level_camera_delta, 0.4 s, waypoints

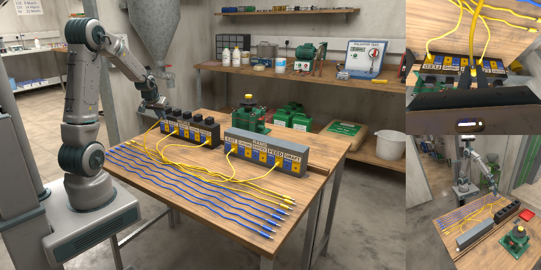R -214 466 1272, 19 87 46, -92 0 38, 12. Base. Camera 664, -1 41 91, 100 4 0

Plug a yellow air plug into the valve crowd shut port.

R596606499500530500488 B500500500
